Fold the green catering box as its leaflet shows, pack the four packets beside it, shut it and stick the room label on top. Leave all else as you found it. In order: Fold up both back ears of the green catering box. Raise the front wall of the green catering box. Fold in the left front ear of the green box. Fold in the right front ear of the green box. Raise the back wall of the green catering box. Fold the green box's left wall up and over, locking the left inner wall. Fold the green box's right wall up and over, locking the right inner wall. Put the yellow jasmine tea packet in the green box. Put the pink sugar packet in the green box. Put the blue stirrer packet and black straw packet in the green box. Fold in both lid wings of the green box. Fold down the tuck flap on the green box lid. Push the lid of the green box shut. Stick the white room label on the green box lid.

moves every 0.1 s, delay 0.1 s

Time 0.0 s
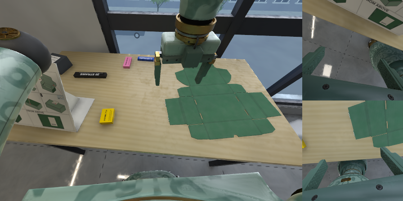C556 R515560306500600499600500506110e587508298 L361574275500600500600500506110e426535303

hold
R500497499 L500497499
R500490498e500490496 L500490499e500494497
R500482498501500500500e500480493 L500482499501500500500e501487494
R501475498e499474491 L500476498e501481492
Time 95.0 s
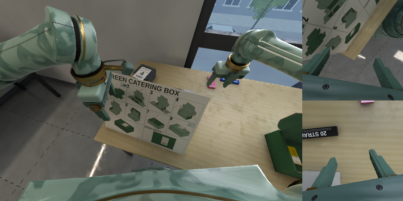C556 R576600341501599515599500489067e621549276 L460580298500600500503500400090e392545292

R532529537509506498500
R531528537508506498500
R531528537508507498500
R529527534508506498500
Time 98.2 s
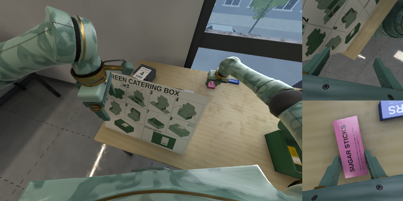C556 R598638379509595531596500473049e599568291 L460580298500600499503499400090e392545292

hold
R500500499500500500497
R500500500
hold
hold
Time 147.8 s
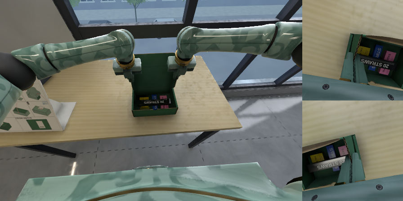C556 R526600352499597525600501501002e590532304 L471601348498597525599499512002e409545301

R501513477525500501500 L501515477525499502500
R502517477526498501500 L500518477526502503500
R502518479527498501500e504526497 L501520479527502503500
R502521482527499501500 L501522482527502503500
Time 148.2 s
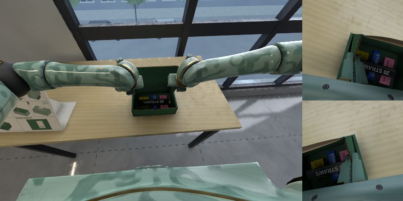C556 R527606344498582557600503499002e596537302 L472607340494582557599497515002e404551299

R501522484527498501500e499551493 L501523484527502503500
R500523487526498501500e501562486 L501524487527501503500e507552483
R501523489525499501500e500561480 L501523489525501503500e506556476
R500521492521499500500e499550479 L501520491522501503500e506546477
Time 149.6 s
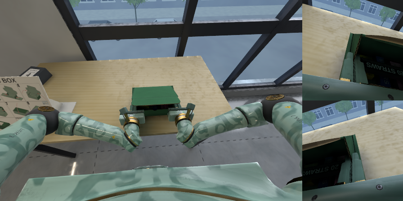C556 R528622334494529595600504505002e596574291 L472624330493530595600497509002e408583286

hold
hold
hold
hold
hold
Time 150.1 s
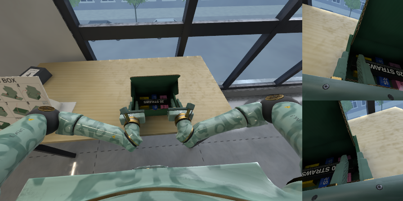C556 R528623334494529595600504505020e596575291 L472624330493530595600497508020e409583286

hold
R507491485495499499500e515499489 L488491494492510498500e469477500
R517483474489499498500 L477481488484519496500e442447501
R529482482479500497500 L475476485483522497500
R538485499471500496508 L478476488485522501505
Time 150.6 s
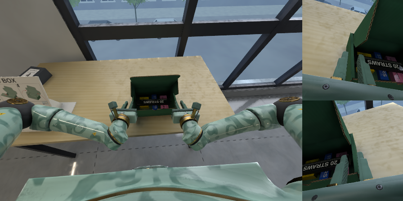C556 R533618328494541591600502506020e602573287 L466619327511543590599493491020e397572286

R538489516467499496500 L482476492487523505500e454438480
R532491528467499496511 L484476494490524506500e457451468
R524490538467500497500 L486476495494525506500e462464461
R518489545467501498516 L489476498498527506504e469471461
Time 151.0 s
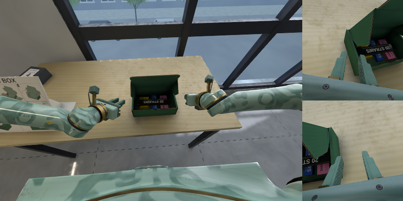C556 R548614336497578562600499507039e615549284 L458608324536558573591496459025e376546278

R517489548468501498500 L493477501501530506500e477473467
R516490544470501498515 L496479502503531505500e487473478
R508492527481500500500 L498483503504524503500e495479489
L499489503504515501500e499483497
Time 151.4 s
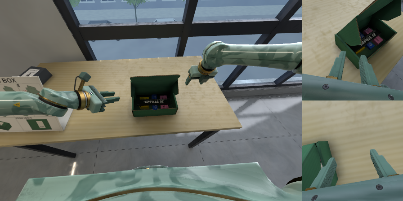C556 R554609355499597523600500506070e607536293 L455599324558560554566504425029e366535265

L501493501504510500500
L501494500503509500500
L500494502503510500500
L500495502503510500500
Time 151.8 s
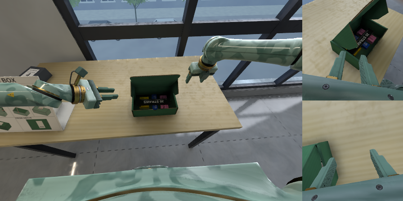C556 R554608356498598521600500507070e605535295 L456595325567558547553508415029e367528265

L500494502503509500500
L502492503505514500505e505489506
L505488505510526498500e505499508
Re500499500 L508488506515537495500e504517512
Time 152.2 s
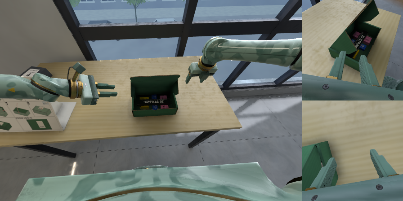C556 R554609356498598521600500506070e605535296 L457592327575553538537514408034e369522267

Re501503500 L510488508519536487500e502541513
L514488508522529477506
L517490507526519468500
L515491507525509467500
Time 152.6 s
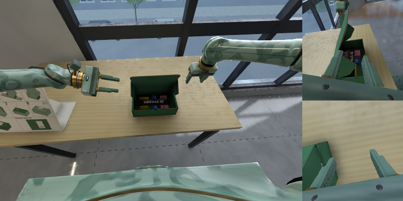C556 R554609356498598521600500506070e605535295 L461587330596526508497540409040e371536273

L507495504514502480500
L502497501
L501498499501499499500
hold
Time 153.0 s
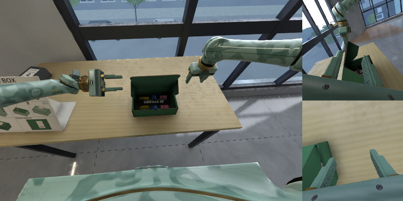C556 R554609356498598521600500506070e605535295 L464586332600501506505556417040e375551275

L500500500
L506500500
L523500500
L532500501
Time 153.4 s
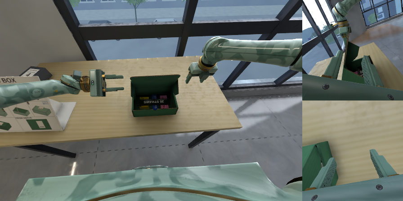C556 R554609356498598521600500506070e605535295 L466586332600500507506556417040e375552275

L524500501
L512500500500500500460
hold
hold
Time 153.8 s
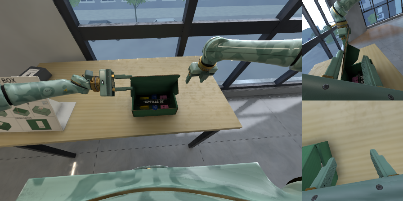C556 R554609356498598521600500506070e605535295 L475586333600500507505556417023e379554279

hold
L500503495504500500500
L501512485515500501500
L502520477524501501500
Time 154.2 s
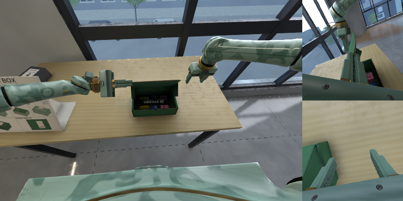C556 R554609356498598521600500506070e605535295 L475587331600500507506561421002e378554279

L501524475528501502500e496518487
R491501502 L501525476528500502500e497518487
R466504508 L502527478528500502500
R444506513 L501524483524500501500
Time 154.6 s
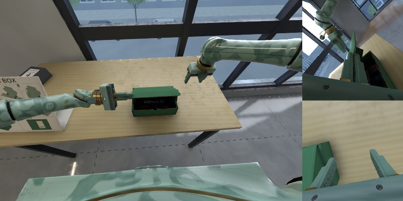C556 R551609357498598521600500506070e604536296 L476598321600500507503587451002e376562273

R436506516 L500513492513501501500
R436506514 L499503498
R436507509 L500499499501500500500
R436507506 L500499499
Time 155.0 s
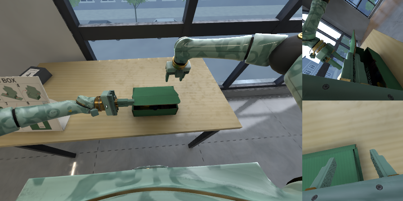C556 R524612363499598520600500506070e583538308 L476603318600500506502594466002e376567270

R435508503
R437511501
R442518500
R454518500
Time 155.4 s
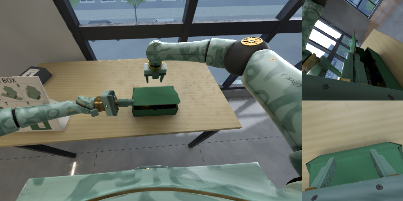C556 R496617364499598520600500506070e557543312 L476603318600500506502594466002e377567270

R476510499
hold
R501500500
Re499496500
